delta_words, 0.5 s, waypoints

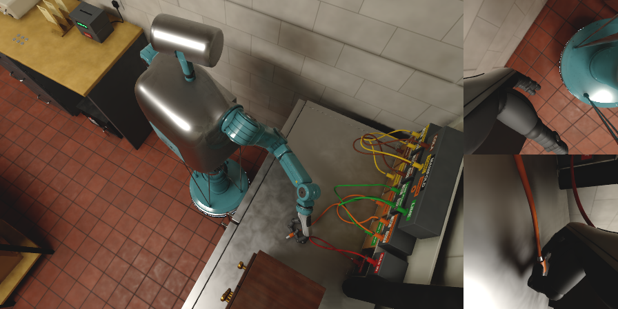R 198 1218 136, -57 77 -29, 46 0 -89, 4, tips 18 33 105, 18 60 107, 7 43 72. L -290 1625 833, -50 66 -56, -34 -75 -57, 96, tips 15 12 123, 21 -106 124, 4 -106 125. Base. Camera 2282, -4 92 39, 100 5 0

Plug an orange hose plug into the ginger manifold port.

R left 8 up 36 away 11 tipaway 0 close 4t501507498i502492497m500500495 L right 1m500500500 B500500500
